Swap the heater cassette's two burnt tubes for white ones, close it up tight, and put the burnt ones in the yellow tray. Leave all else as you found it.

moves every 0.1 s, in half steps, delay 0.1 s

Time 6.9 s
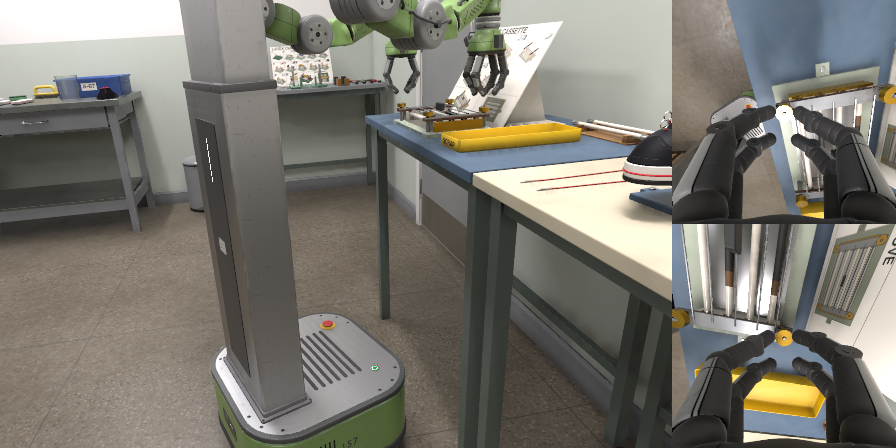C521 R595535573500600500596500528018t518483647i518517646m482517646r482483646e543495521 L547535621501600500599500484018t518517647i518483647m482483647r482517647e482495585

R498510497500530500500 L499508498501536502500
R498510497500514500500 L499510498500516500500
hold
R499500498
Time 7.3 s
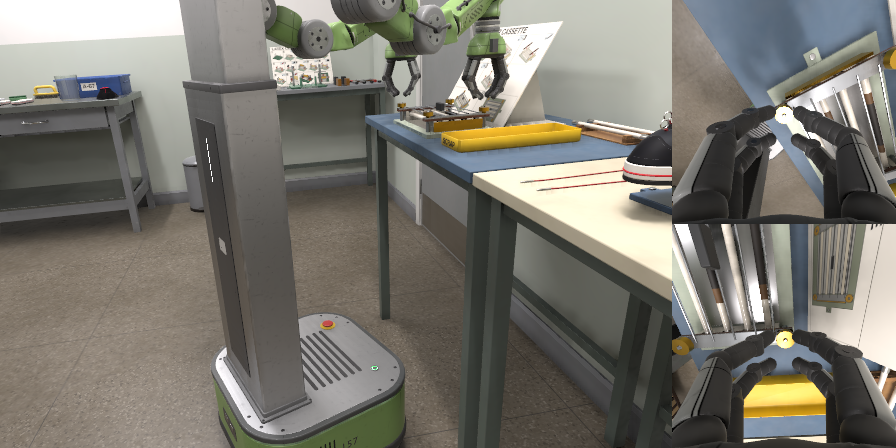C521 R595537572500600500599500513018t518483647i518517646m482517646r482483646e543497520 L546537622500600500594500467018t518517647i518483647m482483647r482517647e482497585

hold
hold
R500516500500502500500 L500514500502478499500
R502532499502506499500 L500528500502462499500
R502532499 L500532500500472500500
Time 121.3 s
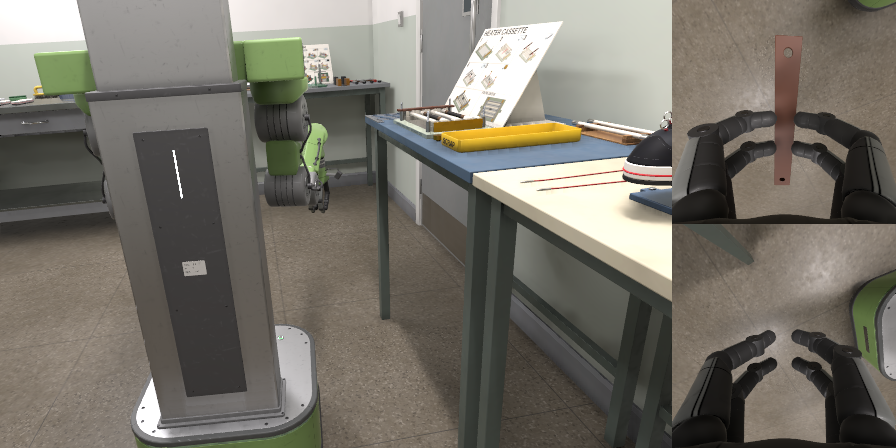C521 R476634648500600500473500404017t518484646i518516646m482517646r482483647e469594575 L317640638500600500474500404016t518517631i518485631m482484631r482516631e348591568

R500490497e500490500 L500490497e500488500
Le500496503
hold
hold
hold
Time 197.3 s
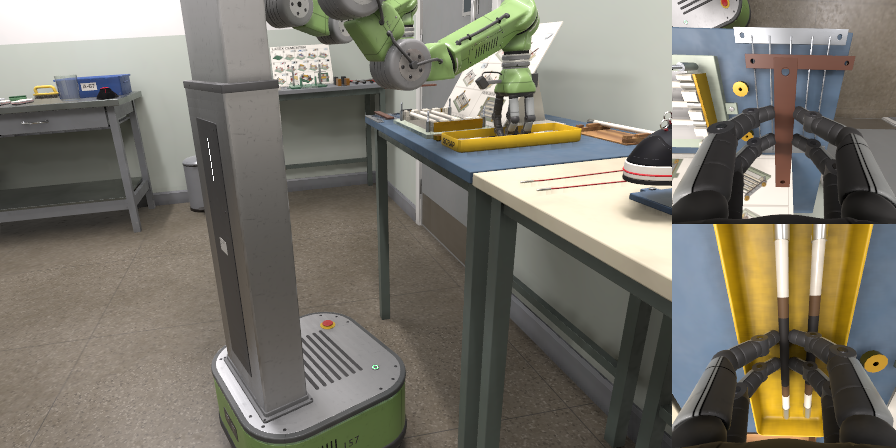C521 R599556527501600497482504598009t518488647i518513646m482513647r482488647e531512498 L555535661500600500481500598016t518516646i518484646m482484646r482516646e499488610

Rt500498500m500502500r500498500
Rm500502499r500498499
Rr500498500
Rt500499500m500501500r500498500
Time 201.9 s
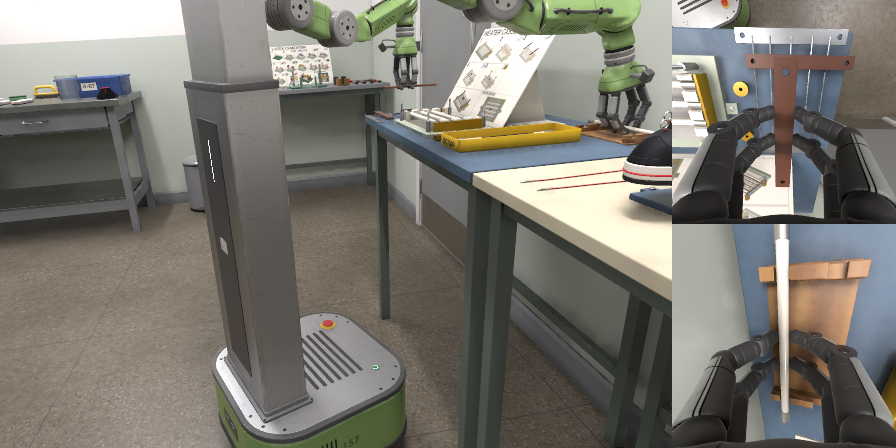C521 R667555532525597504405525482008t518488647i518513647m482512648r482488648e577483507 L555535661500600500481500598016t518516646i518484646m482484646r482516646e499490610

Rt500503498i500496498m500494497r500505497
R496500498t500507496i500489495m500488494r500512494
Rt500511495i500484492m500482492r500518492
Rt500511495i500484492m500482492r500518492
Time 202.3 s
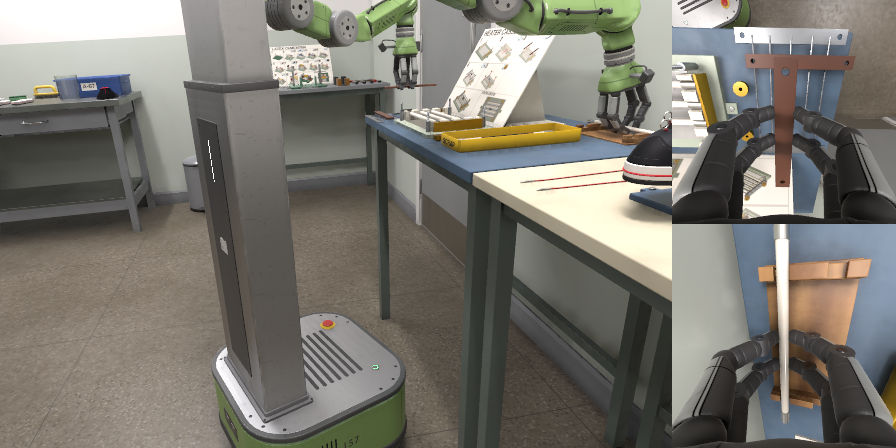C521 R667556531525597504405525482006t518489646i518511646m482511647r482489646e577483507 L555535661500600500481500598016t518516646i518484646m482484646r482516646e499490610

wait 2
Ri500485493
R496496498
R494496499
hold
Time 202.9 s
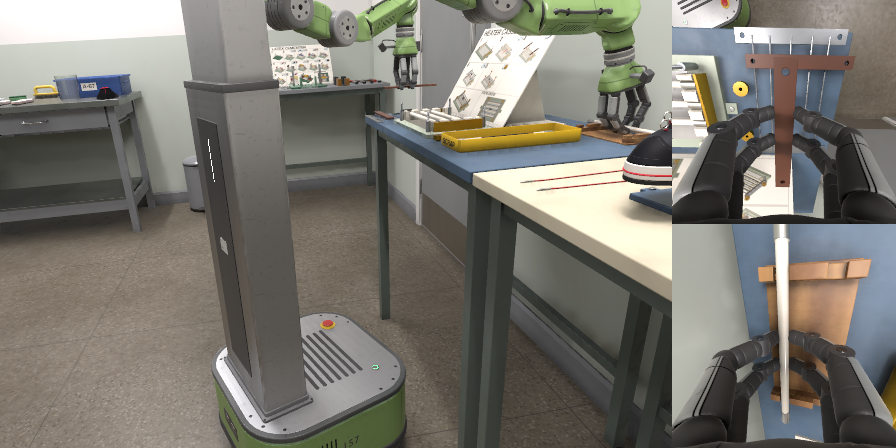C521 R667556531525597504405525482005t518490646i518511646m482511647r482489646e577484507 L555535661500600500481500598016t518516646i518484646m482484646r482516646e499490610

hold
R496482498
R494464499
R488442497501500502500
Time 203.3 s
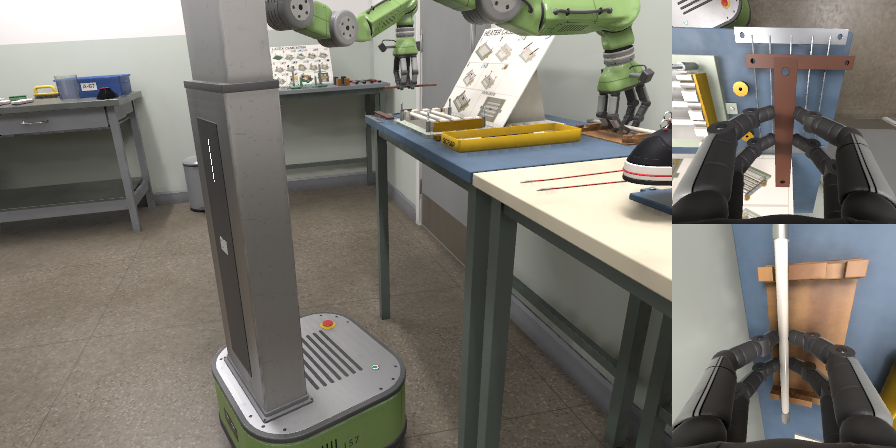C521 R666553531525597504405525482005t518490646i518511646m482511647r482489646e576484507 L555535661500600500482500598016t518516646i518484646m482484646r482516646e499490610

R472432493500500503500e484510495
R445434486498500504500e463530490
R417448483499500506500e447546490
R400466480498500507500e435544484 Le504500502
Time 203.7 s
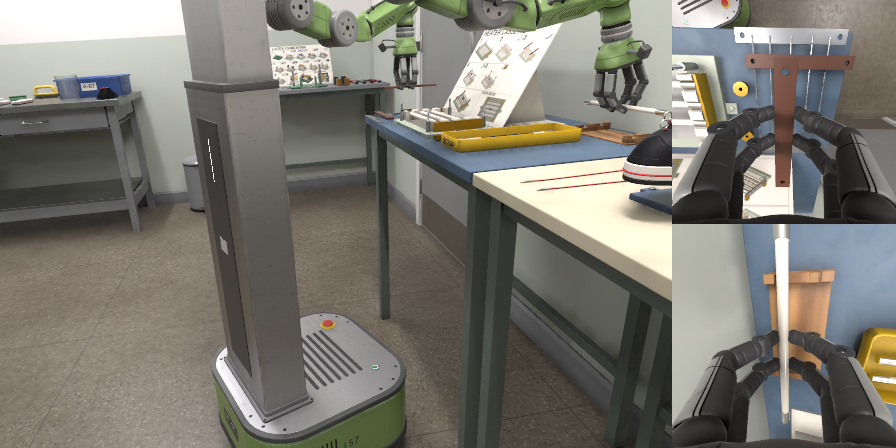C521 R658540530523597504405524482005t518490646i518511646m482511647r482489646e568491505 L555535661500600500482500598016t518516646i518484646m482484646r482516646e499490610

R392482479499500508500
R390494483499500508500
R390500490497498510500
R392502509497498510500
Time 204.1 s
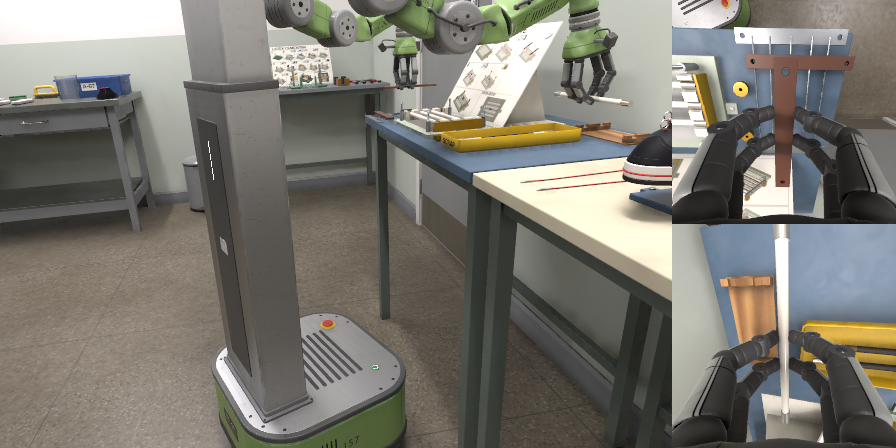C521 R635537526520598504404520482005t518490646i518511646m482511647r482490646e550500501 L554535661500600500481500598016t518516646i518484646m482484646r482516646e499490610

R396502528497500510500
R404502549497500510500
R416500568499500508500
R431500585499500508500
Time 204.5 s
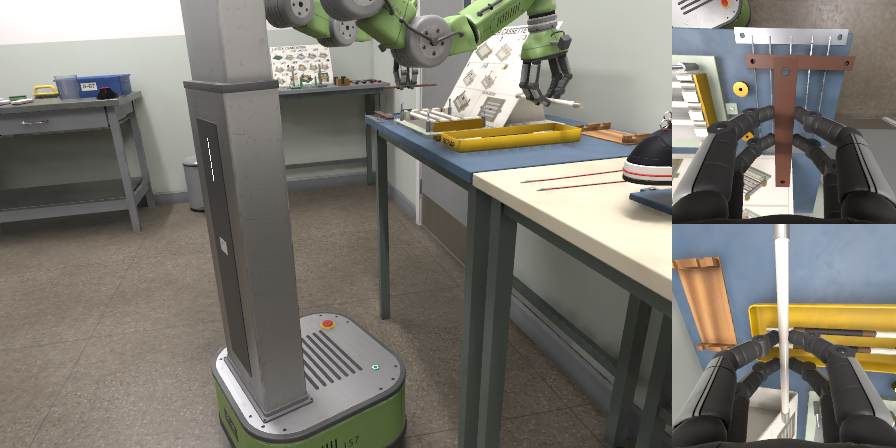C521 R614537533515599503403515481005t518490646i518511646m482511647r482490646e538503502 L554535661500600500481500598016t518516646i518484646m482484646r482516646e499490610

R441502594499500508500
R450502600499500508500
R455500599499500508500
R456498601500500507500
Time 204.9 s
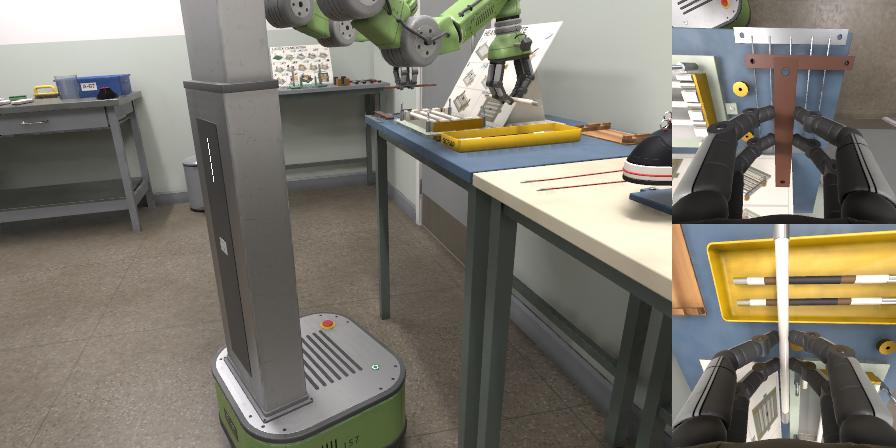C521 R602537554510600501402510481005t518490646i518511646m482511647r482489646e538501511 L555535661500600500482500598016t518516646i518484646m482484646r482516646e499490610

R456498601502500506500
R456498601500498507500
R456500601
R457502600501500504500
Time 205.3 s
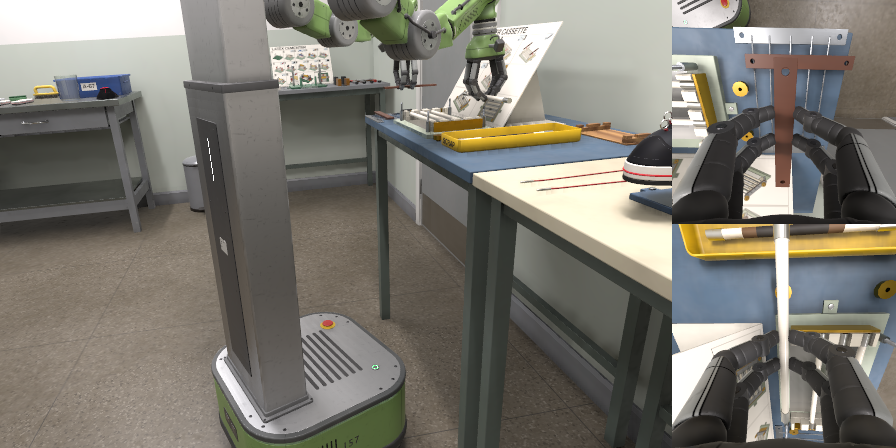C521 R593537576505600500402505481005t518490646i518511646m482511647r482489646e540497523 L554535662500600500481500598016t518516646i518484646m482484646r482516646e499490610

R458504597502500506500
R462510586502500506500
R469518568
R482526539
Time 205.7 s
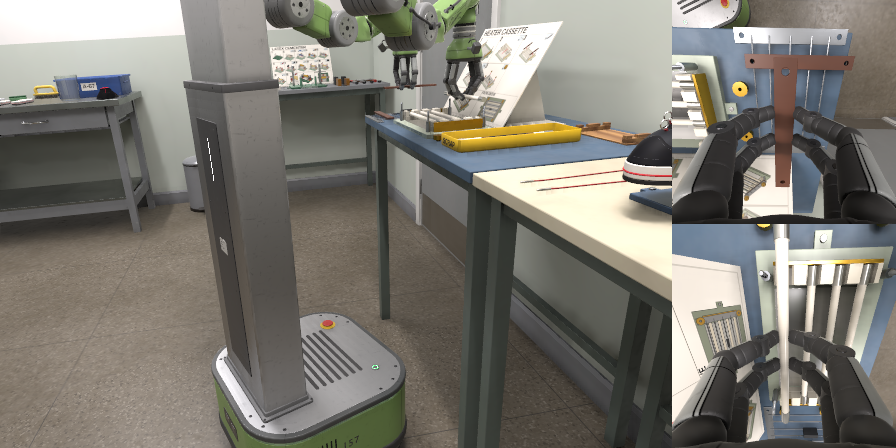C521 R584540596501600499402501481005t518490646i518511646m482511647r482489646e541493535 L554535662500600500481500598016t518516646i518484646m482484646r482516646e499490610

R492528513503500500500
R499518498
hold
hold
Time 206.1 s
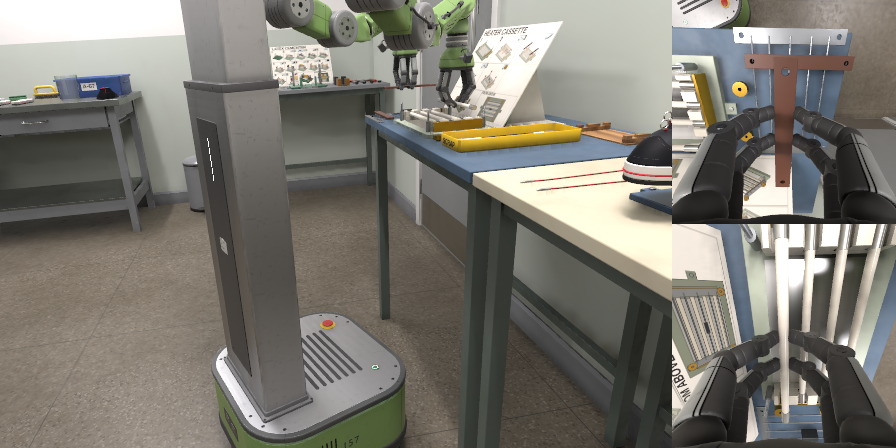C521 R583544600501600500402501481005t518490646i518511646m482511647r482489646e541494536 L554535662500600500481500598016t518516646i518484646m482484646r482516646e499490610

hold
hold
hold
R502500496
hold
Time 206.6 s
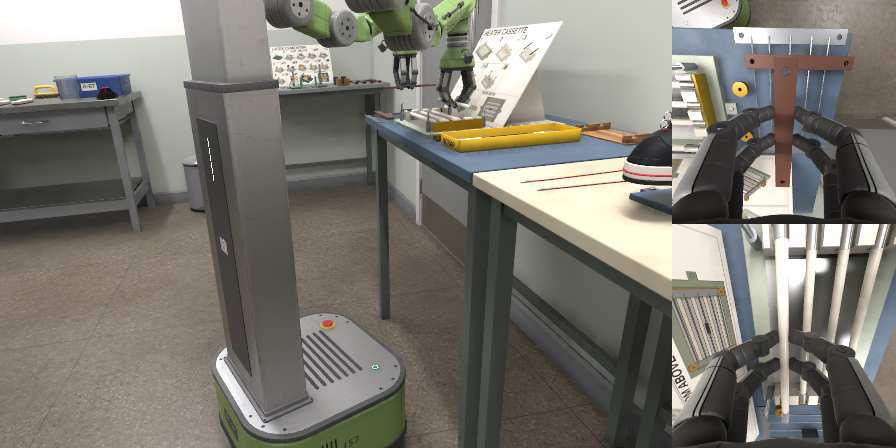C521 R583545600501600500402501481005t518490646i518511646m482511647r482489646e541494535 L554535662500600500481500598016t518516646i518484646m482484646r482516646e499490610

hold
hold
R501502494494500499500
R502508493492500499500r500516493
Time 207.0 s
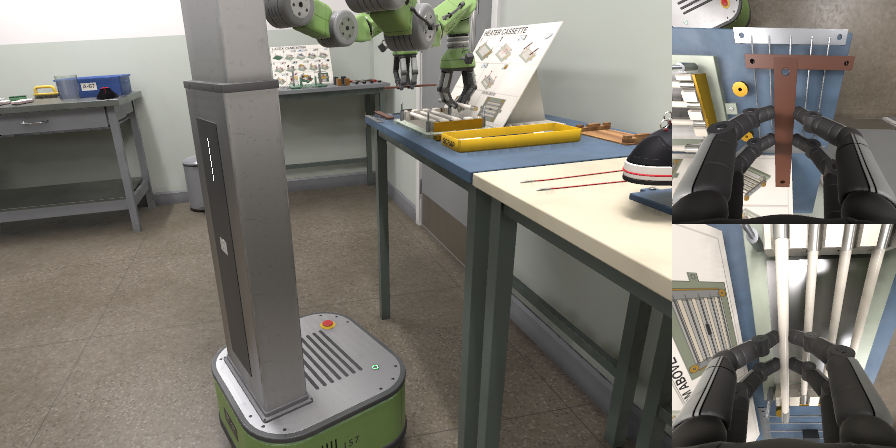C521 R583545599501600500402501481005t518490646i518511646m482511647r482489646e541494536 L554535662500600500481500598016t518516646i518484646m482484646r482516646e499490610

R502514493
R501518494
R499518496
R499514498
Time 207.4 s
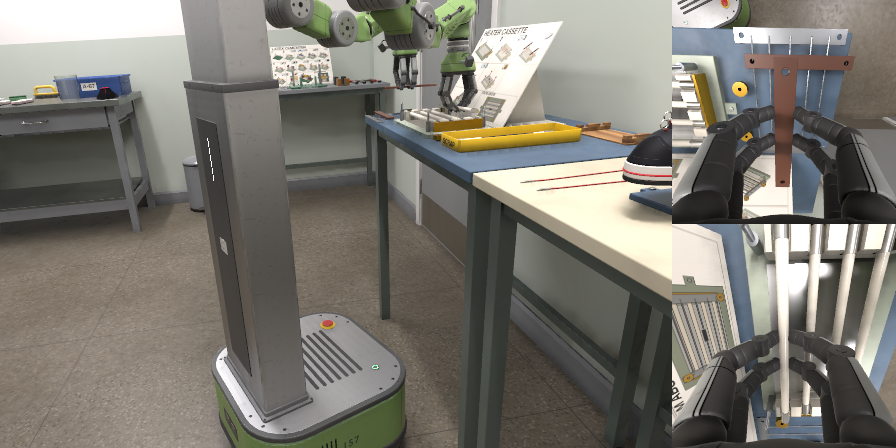C521 R584548599501600496402500481005t518490646i518511646m482511647r482489646e541494536 L554535662500600500481500598016t518516646i518484646m482484646r482516646e499490610

R498508501
R496502505
R498500507
R498502504
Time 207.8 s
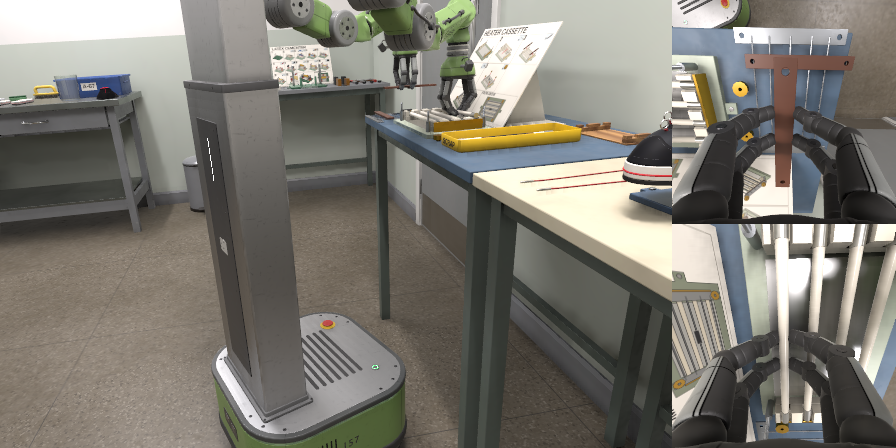C521 R584550600501600496402501481005t518490646i518511646m482511647r482489646e541494537 L554535662500600500482500598016t518516646i518484646m482484646r482516646e499490610

R497502502503500500500
R498504501506500501500
R497504500506500501500
R499506498506500501500t500508496i500489495m500487494r500512495
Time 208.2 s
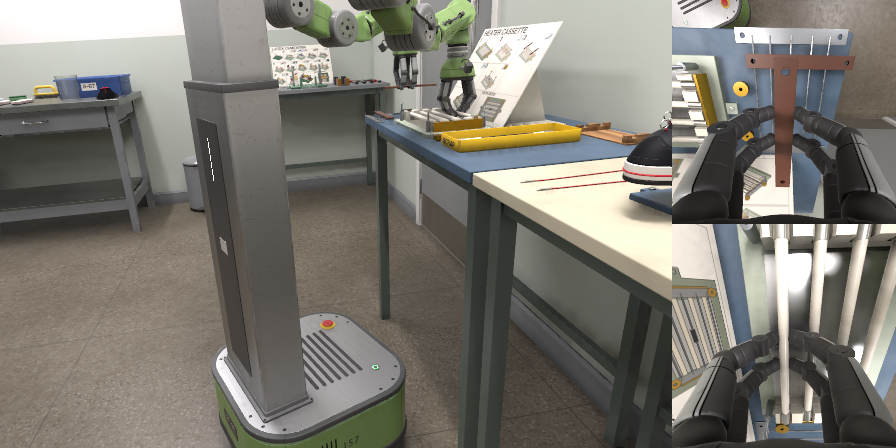C521 R584552600501600498402500481005t518489646i518511646m482511647r482490646e541495536 L555535661500600500482500598016t518516646i518484646m482484646r482516646e499490610

R499504498t500503499i500496499m500495499r500504499
R499500496t500499500i500501500m500501500r500499500
Rt500499500i500501500m500501500r500499500
Rt500498500i500502500m500502500r500499500
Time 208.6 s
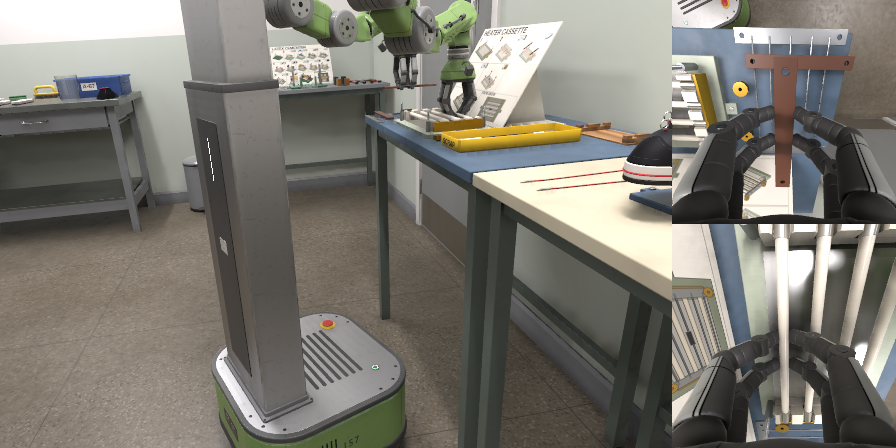C521 R584552600500600500402501481008t518488646i518512647m482512647r482488647e541496535 L554535662500600500481500598016t518516646i518484646m482484646r482516646e499490610

Rt500498500i500502500m500502500r500498500
Rt500497500i500503500m500503500r500497500
Rt500498500
Ri500503500m500503500
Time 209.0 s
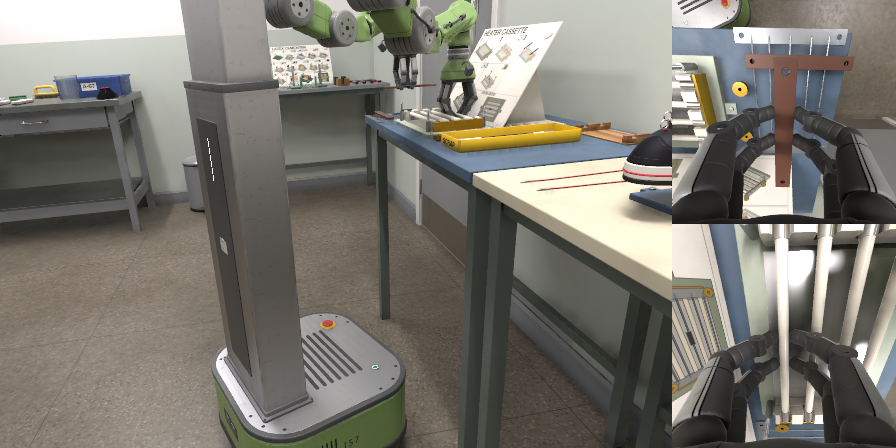C521 R584552600500600500402501481013t518485646i518514646m482514647r482486647e541496535 L554535662500600500481500598016t518516646i518484646m482484646r482516646e499490610

R498492497i500503500 L500498493
R498474497m500503500 L501498484
R500452493i500501500 L502498473
R507432482t500499500r500499500 L505498464t500484493m500526487
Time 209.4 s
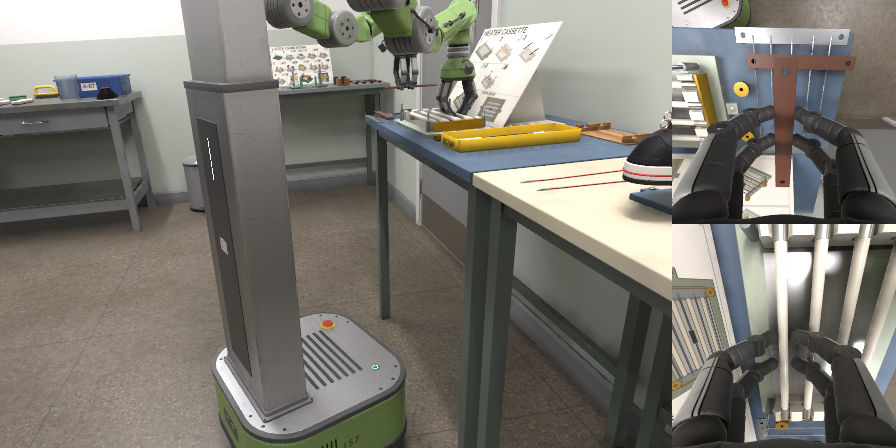C521 R584549600501600500402501481016t518485646i518517646m482516647r482485647e541495535 L555535660500600500481500598016t518516646i518484646m482484646r482516646e499491608

R514426462 L506498455
R526438435 L510498447
R537456412m500499500 L511500442
R543478398 L512500439
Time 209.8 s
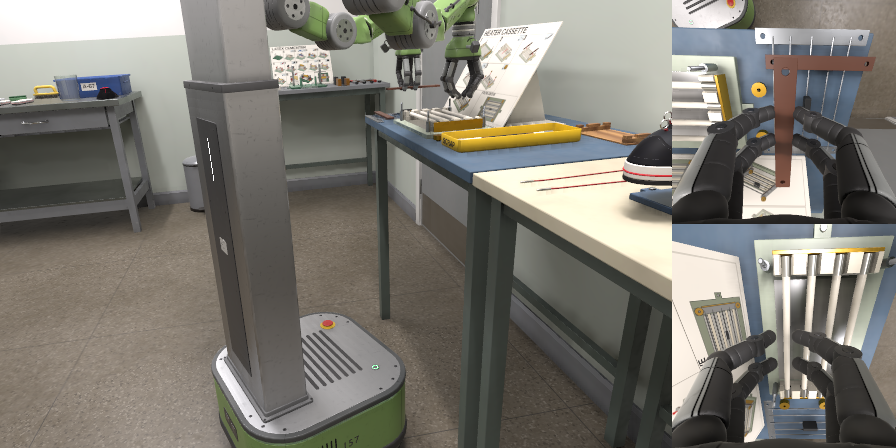C521 R588535590501600501402501481017t518484646i518517646m482517647r482484647e542494529 L557535650500600501481499598016t518516646i518484646m482484646r482516646e498492602

R544492392 L510502440
R545498391 L510502440
R545498394 L511502442
R545498394 L510502443
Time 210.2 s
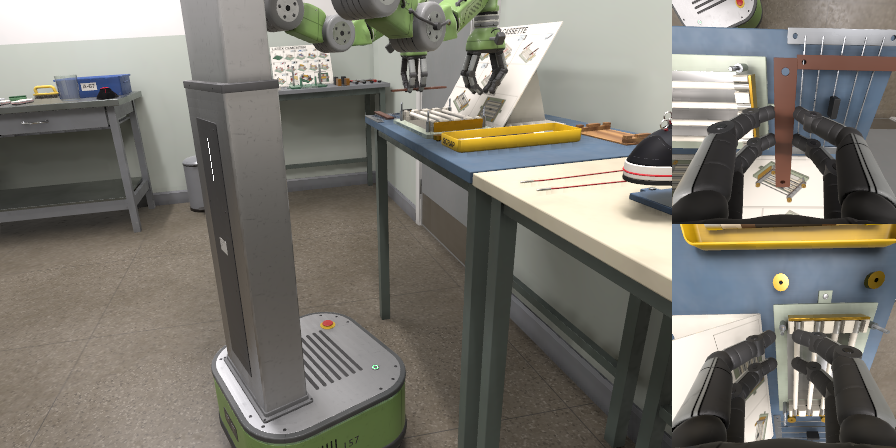C521 R597533568501600501402501481017t518484646i518517646m482516647r482484647e543495516 L559536637500600501481499598016t518516646i518484646m482484646r482516646e496494596

R544498392 L509504448
R544498392 L506506455
R543498395 L504510465
R541498399 L502512476
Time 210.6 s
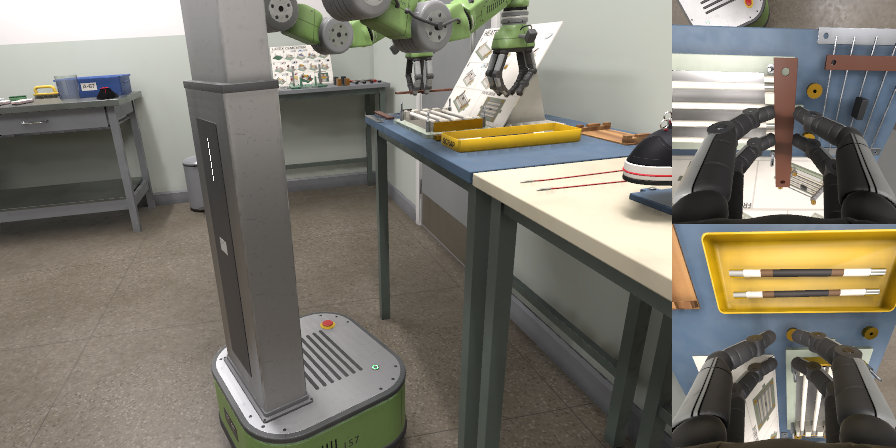C521 R607533545500600501402501481017t518484646i518517646m482516647r482484647e544495507 L561537627500600501482499598016t518516646i518484646m482484646r482516646e495495591

R537496410 L501514484
R527498430 L500514493
R518498454 L499512498
R508498477
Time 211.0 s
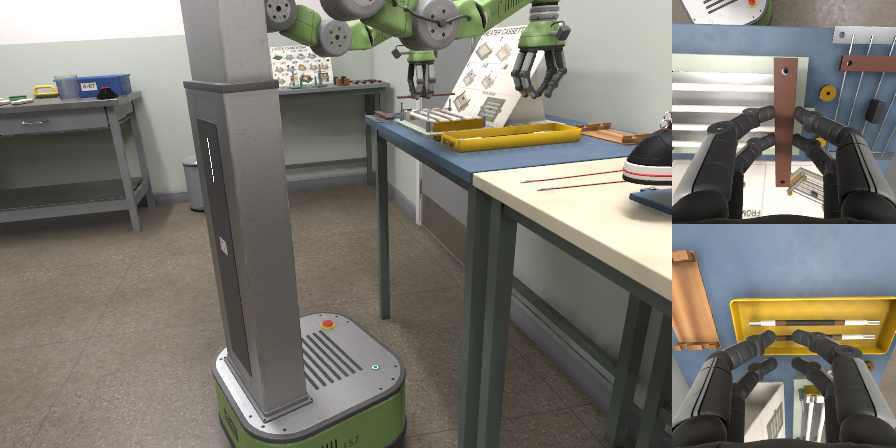C521 R614533528500600501402500481017t518484646i518517646m482516647r482484647e546494501 L562541624500600501481500598016t518516646i518484646m482484646r482516646e495497590

hold
hold
hold
hold
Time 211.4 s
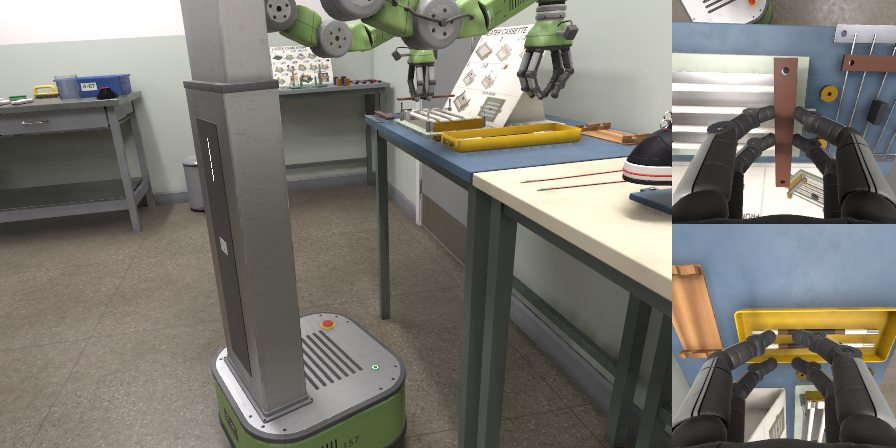C521 R615533526500600500402500481017t518484646i518517646m482516647r482484647e546494501 L562541625500600500481500598016t518516646i518484646m482484646r482516646e495497590

hold
R497498502
hold
hold
hold
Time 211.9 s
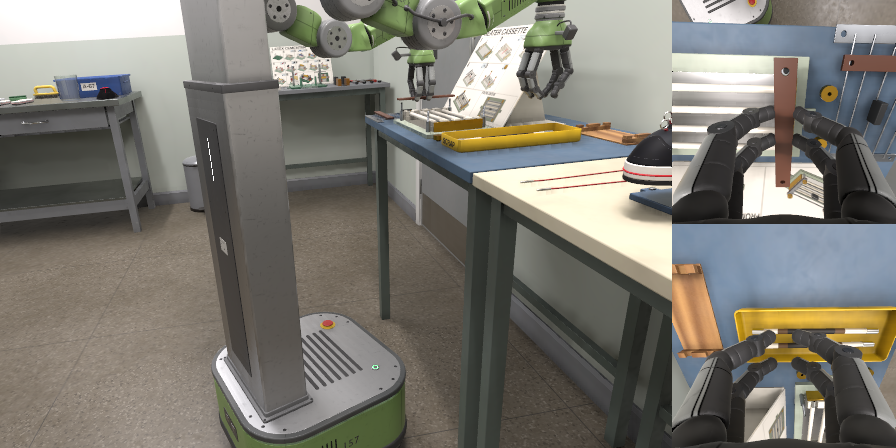C521 R615533527500600500402500481017t518484646i518517646m482516647r482484647e546494501 L562541625500600500481500598016t518516646i518484646m482484646r482516646e495497590

hold
L497502500
L498504501
L498506501
L497510500
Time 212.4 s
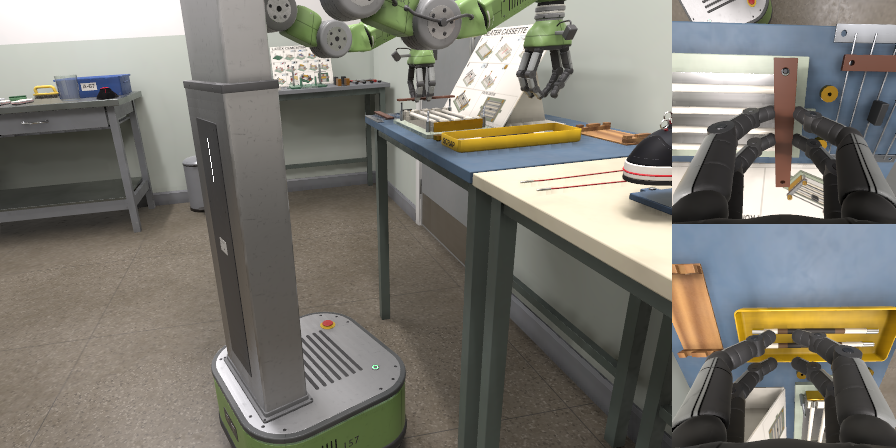C521 R615533527500600500402500481017t518484646i518517646m482516647r482484647e546494501 L562542625500600500482500598016t518516646i518484646m482484646r482516646e494497591

L499510498
L499510498
L497510500
L497510500
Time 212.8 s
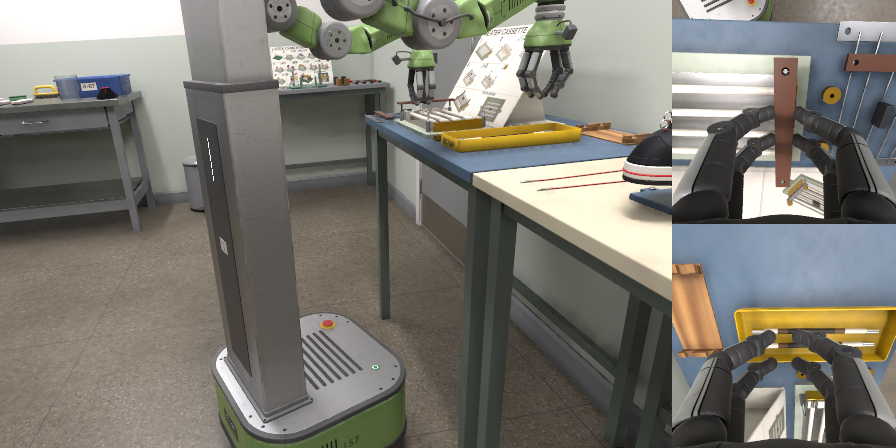C521 R615533527500600500402500481017t518484646i518517646m482516647r482484647e546494501 L562545625500600500482500598016t518516646i518484646m482484646r482516646e494498590

L497510500
L497508500
L499508498
L499510498
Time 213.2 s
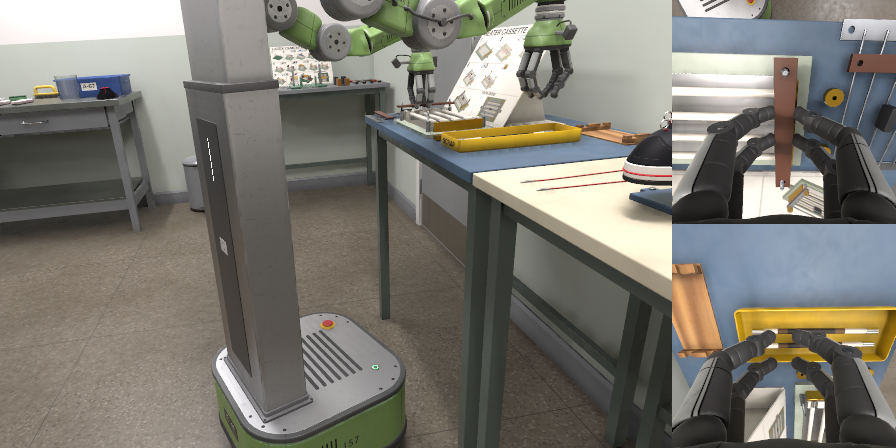C521 R615533527500600500402500481017t518484646i518517646m482516647r482484647e546494501 L562547625500600500481500598016t518516646i518484646m482484646r482516646e494499590

L497510500
L498508501t500490496i500514495m500516493r500485494
Lt500498499i500503499m500503499r500497499
Lt500501500i500499500m500499500r500501500
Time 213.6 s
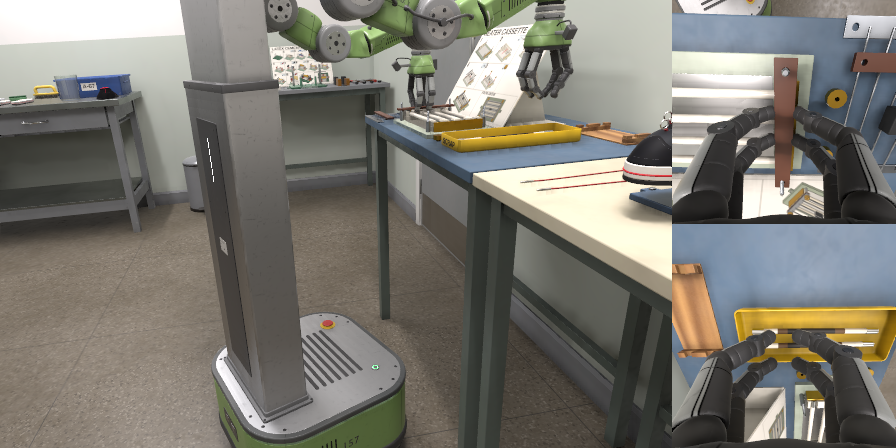C521 R615532527500600500402501481017t518484646i518517646m482516647r482484647e546494501 L562549625500600501481500598017t518517646i518483647m482483647r482516646e494500590

Lt500502500i500499500r500502501
L497502500t500502500i500499500m500499500r500503501
Lt500503500i500499500m500499500r500504501
Li500498499m500498499r500505500
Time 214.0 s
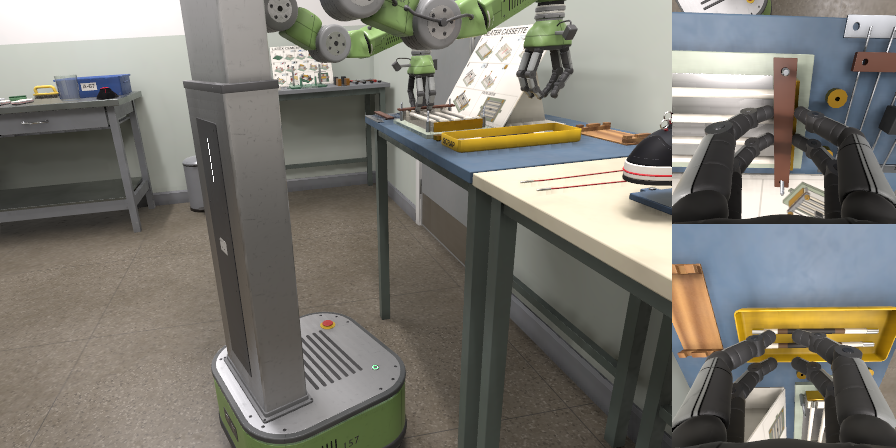C521 R615533527500600500402500481017t518484646i518517646m482516647r482484647e546494501 L562549625501600501481499598023t518519646i518481647m482481647r482517646e494500590

Lt500501500i500498499r500505501
Lt500501500m500498500r500503500
Lr500501500
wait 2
L497480500t500501500
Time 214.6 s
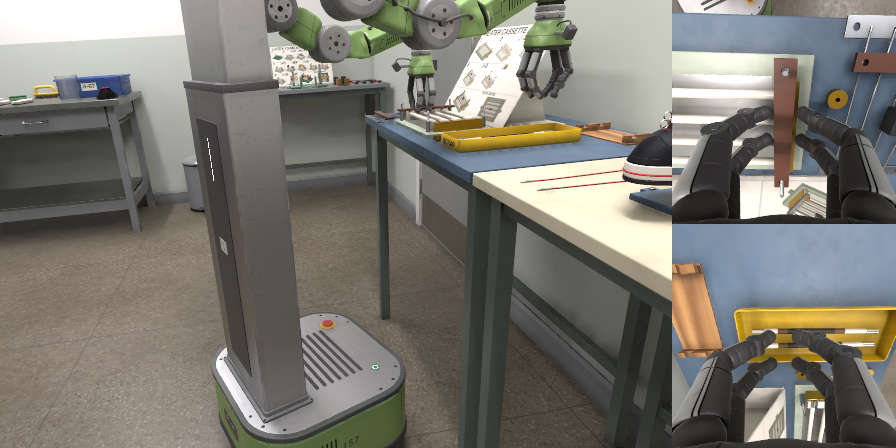C521 R615533527500600500402501481017t518484646i518517646m482516647r482484647e546494501 L562549625500600500481500598026t518521646i518479646m482479647r482522646e494500590

L496462501i500499500m500499500r500501500
L490450513500488500500
L476450528498470501500
L461460552498442501500
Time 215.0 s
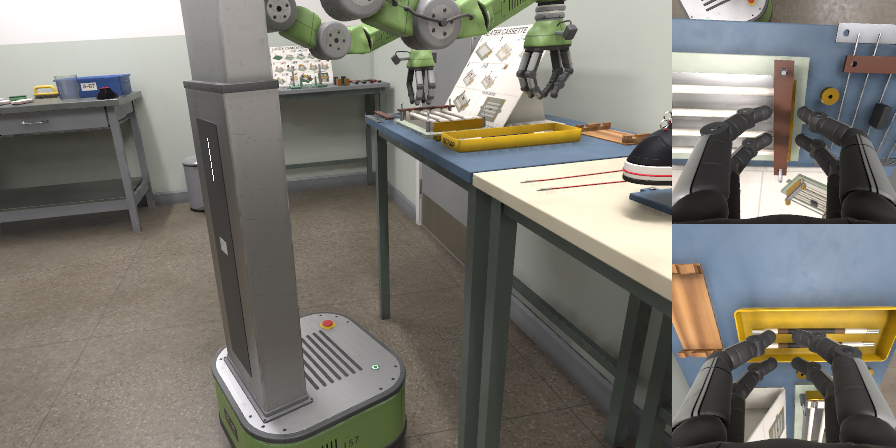C521 R615533527500600500402500481017t518484646i518517646m482516647r482484647e546494501 L560541627500600501475500597028t518522646i518478646m482478647r482522646e493496591

L449476571500416500500
L440488580500402500500
L439496581500396500500
L440506580500394500500
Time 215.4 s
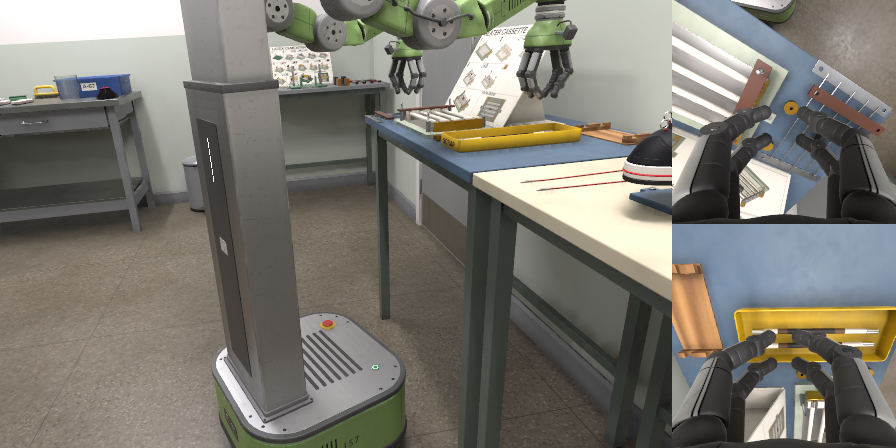C521 R615532527500600500402500481017t518484646i518517646m482516647r482484647e546494501 L550536642500600500423500564028t518522646i518478646m482478647r482523646e489491597

L443514578500396500500
R499500498 L451530567500408500500e488508527
L461546552503426500500
L478550527503454500500
